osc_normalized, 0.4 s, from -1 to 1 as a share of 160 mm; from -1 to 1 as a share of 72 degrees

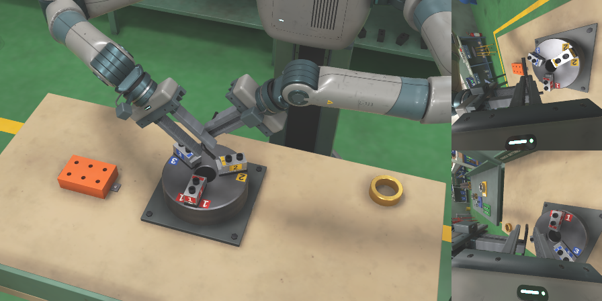R 590 -128 230, 0 71 -71, 0 -71 -71, 36. L 548 -123 241, 0 -71 -71, 0 71 -71, 8. Base. Camera 1361 171 1137, -63 -20 -75, -30 95 -1

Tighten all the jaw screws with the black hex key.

[-0.003, 0.003, -0.002, 0.000, 0.000, 0.000, 1.00, 0.000, 0.000, 0.000, 0.000, 0.000, 0.000, 1.00, 0.000, 0.000, 0.000]
